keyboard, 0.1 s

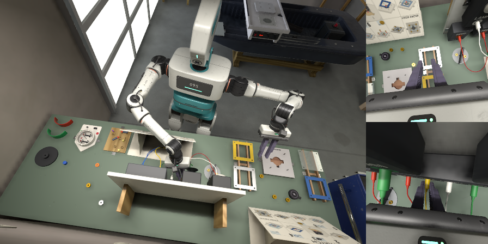R 57 1039 268, 21 91 -35, -96 26 11, 13. L 461 843 344, -6 91 -42, -99 -1 12, 25. Base. Camera 1112, 5 85 53, 100 -6 0

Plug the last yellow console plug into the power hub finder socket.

R> a1 s2 x13
